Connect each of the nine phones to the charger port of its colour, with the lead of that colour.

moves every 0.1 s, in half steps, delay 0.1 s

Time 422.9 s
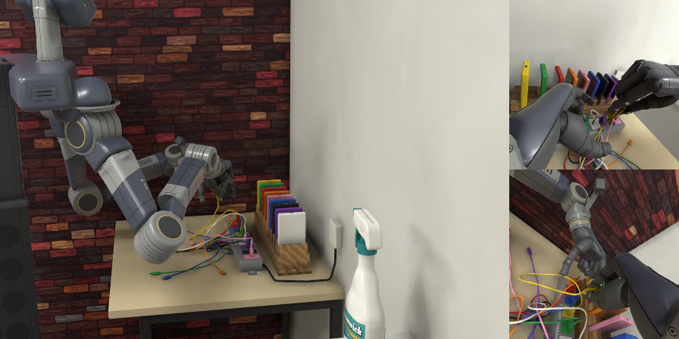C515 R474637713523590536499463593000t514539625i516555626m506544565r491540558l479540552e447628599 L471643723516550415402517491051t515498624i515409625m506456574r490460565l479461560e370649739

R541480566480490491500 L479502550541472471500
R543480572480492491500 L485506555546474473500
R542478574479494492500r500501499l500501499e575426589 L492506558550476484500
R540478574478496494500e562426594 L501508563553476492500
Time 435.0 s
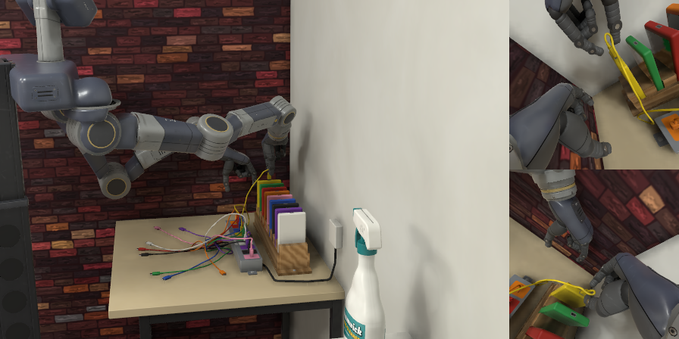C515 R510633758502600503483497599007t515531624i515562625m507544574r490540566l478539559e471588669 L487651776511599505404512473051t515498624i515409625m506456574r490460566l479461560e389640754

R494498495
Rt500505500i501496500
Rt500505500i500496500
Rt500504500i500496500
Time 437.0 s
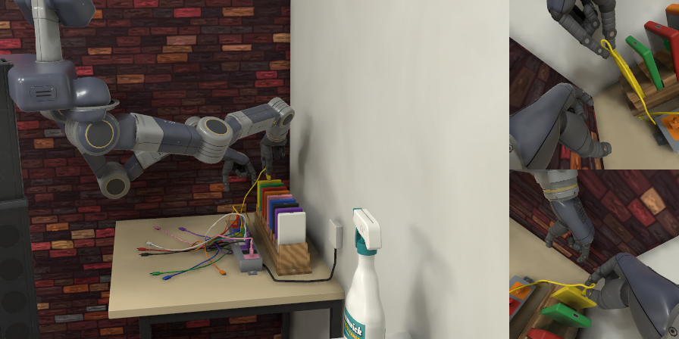C515 R509634758503600505483496598000t516543624i526556627m507544564r490540558l479540553e471590667 L487651776511599505404512473051t515498624i515409625m506456574r490460566l479461560e389640754

hold
Rt504514495i502479492m501500501
R506516492t504515494i503478491
R506512492t505517494i505476491m500500499r500501499
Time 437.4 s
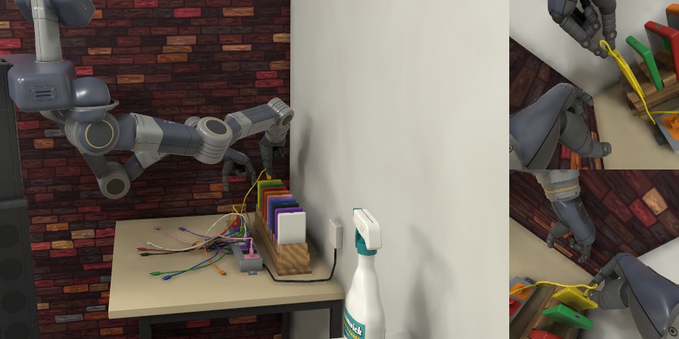C515 R509634758503600505483496598000t512543623i516558627m506544565r490542558l479541553e471590667 L487651776511599505404512473051t515498624i515409625m506456574r490460566l479461560e389640754

R503506493t505516494i504477491r500501498l500501499
R503504493t503514494i501479491m500501498
R503502495t504514494i504479492m500501498l500501499
R500500496t504514495i504480493l500500499
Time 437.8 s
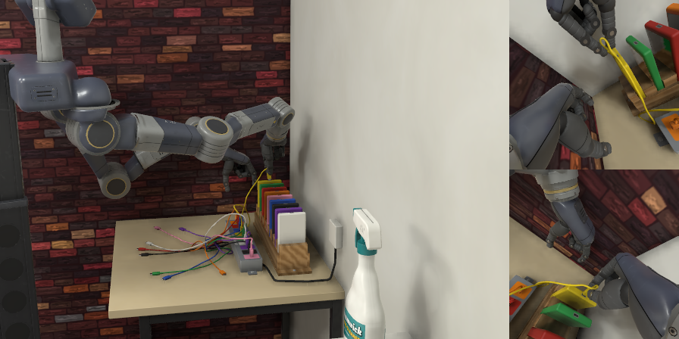C515 R509634757502600504483497599000t513543624i516557627m506544564r490543557l478542552e471589668 L487651776511599505404512473051t515498624i515409625m506456574r490460566l479461560e389640754

Rt504514495i503482493
Ri500482493
hold
hold
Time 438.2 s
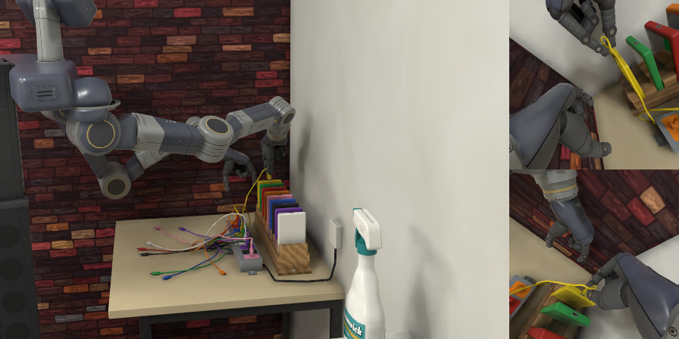C515 R510634757503600504483497599000t514542624i520556627m506545563r490543556l478542551e471589668 L487651776511599505404512473051t515498624i515409625m506456574r490460566l479461560e389640754

R498500495t502512496i500484494m500500501
R499500493t502503498i500492496m500499505r500500503l501498502
Rt502493500i499503499m500500506r500497505l500499504
Rt502491500i498507499m500498508r500498505l501498505
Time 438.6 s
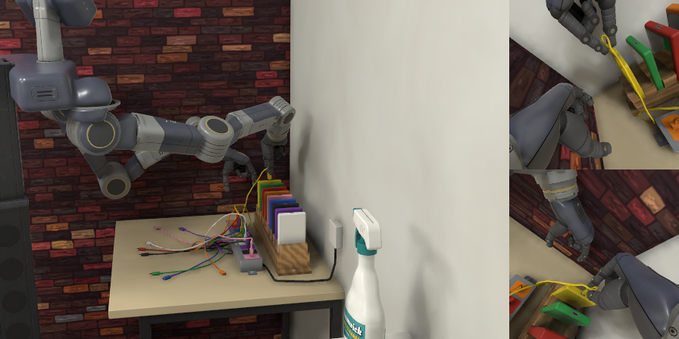C515 R510633757503600504483497599000t513541624i517556626m506545564r490543557l478541551e471589667 L487651776511599505404512473051t515498624i515409625m506456574r490460566l479461560e389640754

R496504498506496496500t502491500i498508499m500499507r500499503
R494506499512494493500i498505500m500498504r500500502l500500502
Rt500498500m500500502r500500502l500500502
Rr500500502
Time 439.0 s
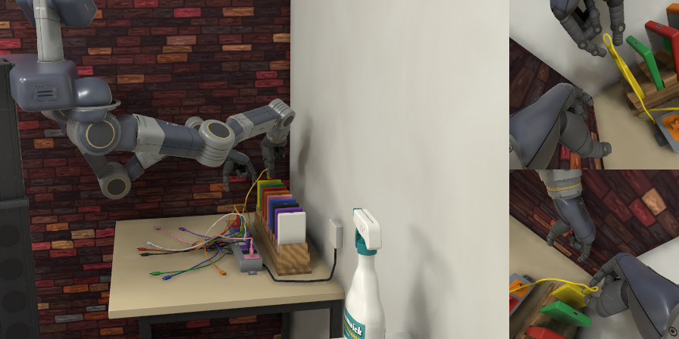C515 R510635757505600508481493598007t515531624i516563625m506543573r490541562l478539556e472592664 L487651776511599505404512473051t515498624i515409625m506456574r490460566l479461560e389640754

R496498498i500499500r500500502
Rr500500502l501500502
Rr500500502
Rt500501500i500498500
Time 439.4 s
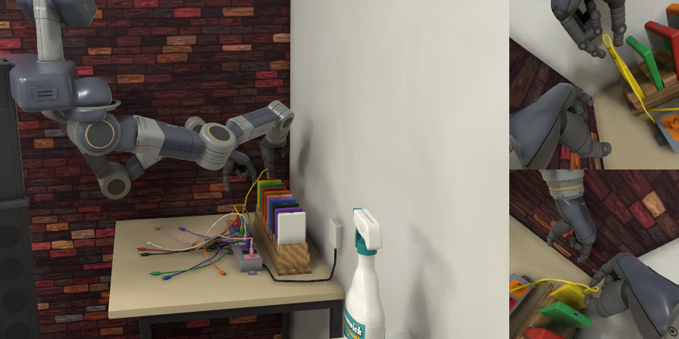C515 R509635757506599509480492598007t515531624i515562625m506543574r490541565l479539559e472593664 L487651776511599505404512473051t515498624i515409625m506456574r490460566l479461560e389640754

R497498496t500504500i500495500
R495496496
Rt500504500i501495500
Rt500504500i501495500
